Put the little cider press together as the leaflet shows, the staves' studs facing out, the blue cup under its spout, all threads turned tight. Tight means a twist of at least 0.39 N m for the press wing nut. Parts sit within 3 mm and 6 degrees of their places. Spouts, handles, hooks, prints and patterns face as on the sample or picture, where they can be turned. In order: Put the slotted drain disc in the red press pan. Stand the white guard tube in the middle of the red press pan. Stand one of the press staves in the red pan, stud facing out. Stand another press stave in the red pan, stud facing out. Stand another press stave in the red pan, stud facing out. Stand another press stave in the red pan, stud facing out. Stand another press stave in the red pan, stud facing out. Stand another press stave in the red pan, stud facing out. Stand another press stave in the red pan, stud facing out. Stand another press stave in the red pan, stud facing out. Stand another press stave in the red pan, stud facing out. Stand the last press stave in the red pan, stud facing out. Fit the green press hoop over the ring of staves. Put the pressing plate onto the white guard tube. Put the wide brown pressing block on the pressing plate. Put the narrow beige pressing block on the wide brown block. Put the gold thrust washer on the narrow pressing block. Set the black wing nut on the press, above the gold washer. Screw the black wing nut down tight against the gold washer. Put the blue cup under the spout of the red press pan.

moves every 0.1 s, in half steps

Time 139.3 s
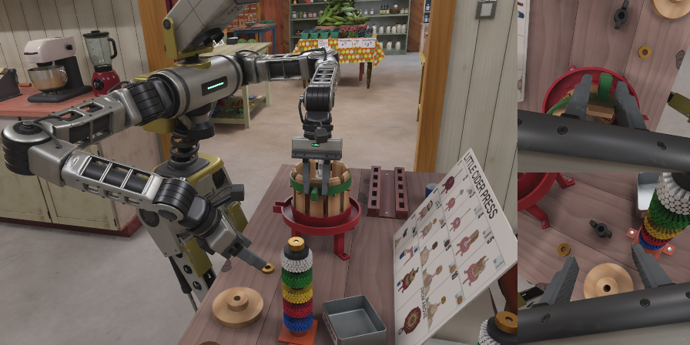C523 R493620420560575526540500408069e394554423 L530604462493597475404500527031e546545547

R465576497502494496500 L533442507
R470568505500496500500 L556434516
R475560509 L570436531
R481544508 L570444557
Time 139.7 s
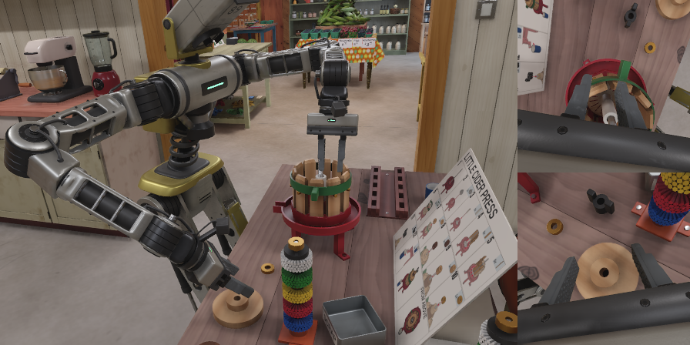C523 R485635421561574529543500410069e395555423 L541591466493597475404500527031e548540552

R487528506 L562456581
R493514504 L558464596
L554468601
L551470601
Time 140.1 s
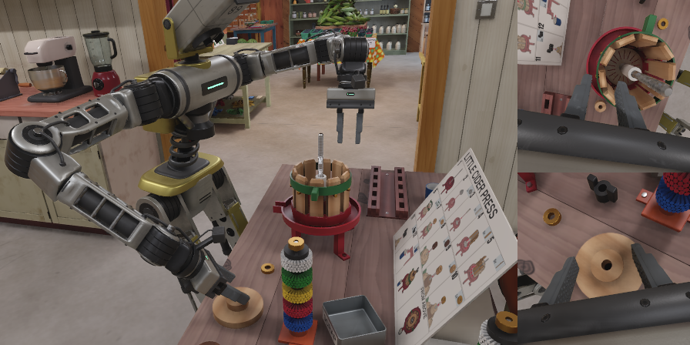C523 R484639421560574529543500410069e395555423 L554582486493597475404500527031e555537572

L551470601
L551470601
L551470601e496492586
L550472599
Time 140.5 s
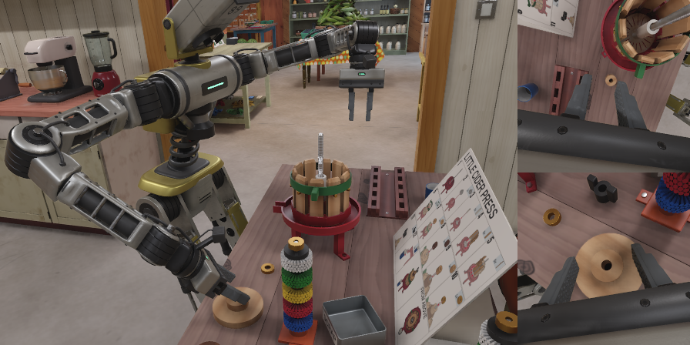C523 R484639421560574529543500410069e395555423 L564576506493597475404500527031e556536592

L548474595
L542476583
L535480568
L526486547
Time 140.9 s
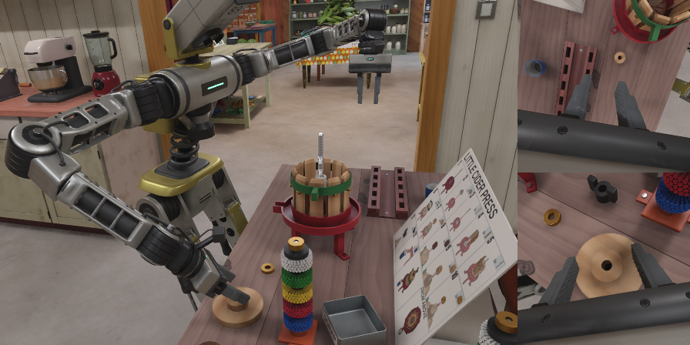C523 R484639421560574529543500410069e395555423 L574570527493597475404500527031e553537606

L516492528
L506496513
L502498503
hold
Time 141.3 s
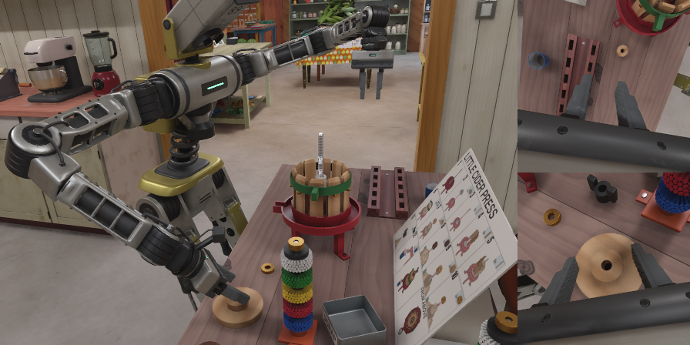C523 R484639421560574529543500410069e395555423 L577569531493597475404500527031e553537608

hold
R501514502
R501528502
R502532499
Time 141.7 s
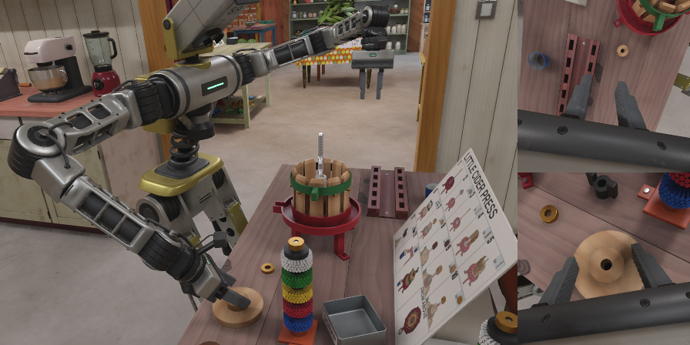C523 R484643422560574529543500410069e398555422 L577569531493597475404500527031e553537608

R502528499e517508496
R500518500e507510500
R498510501500500500472
R500502500
